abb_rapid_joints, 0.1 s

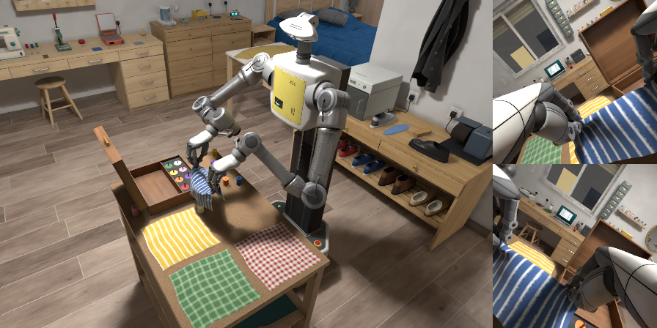R joints 43 33 -65 125 2 -94 82, 581 -41 197, 26 7 -96, 97 1 26, 0, tips 18 46 132, 26 57 137, 7 57 135, -11 52 131. L joints 22 24 -38 129 -3 -92 52, 580 131 197, 25 -7 -97, -97 -1 -24, 0, tips 19 -52 131, 25 -63 137, 6 -59 133, -11 -55 131. Torso joints 778. Base. Camera 1045 1047 1054, -45 -67 -59, -84 54 2
T_ROB_R: MoveAbsJ [43.5,32.8,-65.1,125.4,2.2,-94.1,82.0], vmax, fine, tool0;
T_ROB_R: g_MoveTo 0.0;
T_ROB_R: Set_thumb [18.0,46.4,132.4];
T_ROB_R: Set_index [26.5,57.2,136.6];
T_ROB_R: Set_middle [6.9,56.6,134.9];
T_ROB_R: Set_ring [-11.3,51.6,131.4];
T_ROB_L: MoveAbsJ [22.3,24.3,-37.8,128.8,-2.7,-91.9,51.8], vmax, fine, tool0;
T_ROB_L: g_MoveTo 0.0;
T_ROB_L: Set_thumb [19.1,-52.1,131.0];
T_ROB_L: Set_index [25.2,-63.0,137.5];
T_ROB_L: Set_middle [6.1,-58.9,132.9];
T_ROB_L: Set_ring [-10.9,-55.0,131.0];
Set_torso [777.9];
Set_base [0.0,0.0,0.0];

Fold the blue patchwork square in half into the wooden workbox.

T_ROB_R: MoveAbsJ [42.0,36.6,-64.3,124.0,-1.2,-87.9,81.6], vmax, fine, tool0;
T_ROB_R: Set_thumb [21.0,74.5,118.3];
T_ROB_R: Set_index [20.2,34.1,125.8];
T_ROB_R: Set_middle [6.0,47.7,130.0];
T_ROB_R: Set_ring [-11.3,52.3,131.3];
T_ROB_L: MoveAbsJ [24.1,22.1,-40.4,124.0,-7.6,-87.5,53.3], vmax, fine, tool0;
T_ROB_L: Set_thumb [21.1,-75.1,118.9];
T_ROB_L: Set_index [20.4,-37.4,126.0];
T_ROB_L: Set_middle [6.4,-53.9,130.7];
T_ROB_L: Set_ring [-10.9,-54.0,131.0];
Set_base [0.1,0.0,0.0];
